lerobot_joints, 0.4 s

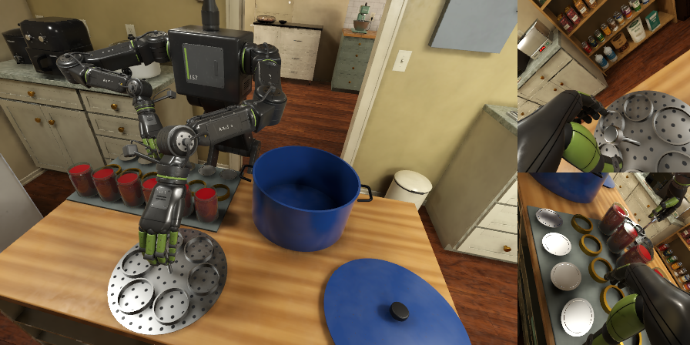R joints 75 49 -95 136 45 -60 50, 345 -66 83, -1 0 -100, 68 73 0, 96, tips 15 -12 123, 21 106 124, 4 106 125, -13 107 122, -28 104 102. L joints 81 22 -77 50 55 -62 39, 716 201 131, -1 1 -100, -99 -11 1, 69, tips 15 -5 124, 21 -89 126, 4 -89 125, -12 -89 122, -28 -91 109. Torso joints 466. Base. Camera 995 482 596, -77 -21 -60, -30 95 5
{"right_j1.pos": 75.2, "right_j2.pos": 48.7, "right_j3.pos": -94.7, "right_j4.pos": 136.2, "right_j5.pos": 44.7, "right_j6.pos": -59.7, "right_j7.pos": 49.9, "right_grip.pos": 100, "right_thumb_x.pos": 15.0, "right_thumb_y.pos": -12.1, "right_thumb_z.pos": 123.1, "right_index_x.pos": 21.1, "right_index_y.pos": 105.7, "right_index_z.pos": 124.2, "right_middle_x.pos": 4.0, "right_middle_y.pos": 106.3, "right_middle_z.pos": 125.3, "right_ring_x.pos": -12.5, "right_ring_y.pos": 106.7, "right_ring_z.pos": 121.6, "right_little_x.pos": -28.1, "right_little_y.pos": 104.4, "right_little_z.pos": 102.2, "left_j1.pos": 81.4, "left_j2.pos": 21.8, "left_j3.pos": -77.3, "left_j4.pos": 50.0, "left_j5.pos": 55.3, "left_j6.pos": -62.2, "left_j7.pos": 38.6, "left_grip.pos": 71, "left_thumb_x.pos": 15.0, "left_thumb_y.pos": -5.0, "left_thumb_z.pos": 124.3, "left_index_x.pos": 21.0, "left_index_y.pos": -88.6, "left_index_z.pos": 125.9, "left_middle_x.pos": 4.1, "left_middle_y.pos": -88.6, "left_middle_z.pos": 125.4, "left_ring_x.pos": -12.4, "left_ring_y.pos": -89.2, "left_ring_z.pos": 121.7, "left_little_x.pos": -27.7, "left_little_y.pos": -90.7, "left_little_z.pos": 108.7, "t1.pos": 465.8, "forward.pos": 0.0, "left.pos": 0.0, "turn_left.pos": 0.0}

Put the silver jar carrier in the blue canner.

{"right_j1.pos": 75.2, "right_j2.pos": 48.7, "right_j3.pos": -94.7, "right_j4.pos": 136.2, "right_j5.pos": 44.7, "right_j6.pos": -59.7, "right_j7.pos": 49.9, "right_grip.pos": 100, "right_thumb_x.pos": 14.9, "right_thumb_y.pos": -12.0, "right_thumb_z.pos": 123.1, "right_index_x.pos": 21.1, "right_index_y.pos": 105.6, "right_index_z.pos": 124.3, "right_middle_x.pos": 3.9, "right_middle_y.pos": 106.3, "right_middle_z.pos": 125.3, "right_ring_x.pos": -12.6, "right_ring_y.pos": 106.7, "right_ring_z.pos": 121.6, "right_little_x.pos": -28.2, "right_little_y.pos": 104.3, "right_little_z.pos": 102.2, "left_j1.pos": 80.6, "left_j2.pos": 21.7, "left_j3.pos": -77.6, "left_j4.pos": 51.1, "left_j5.pos": 54.4, "left_j6.pos": -62.1, "left_j7.pos": 40.1, "left_grip.pos": 39, "left_thumb_x.pos": 15.1, "left_thumb_y.pos": -21.5, "left_thumb_z.pos": 124.4, "left_index_x.pos": 20.9, "left_index_y.pos": -72.5, "left_index_z.pos": 125.2, "left_middle_x.pos": 4.1, "left_middle_y.pos": -70.7, "left_middle_z.pos": 125.5, "left_ring_x.pos": -12.4, "left_ring_y.pos": -71.0, "left_ring_z.pos": 121.7, "left_little_x.pos": -27.5, "left_little_y.pos": -74.9, "left_little_z.pos": 108.8, "t1.pos": 465.8, "forward.pos": 0.0, "left.pos": 0.0, "turn_left.pos": 0.0}
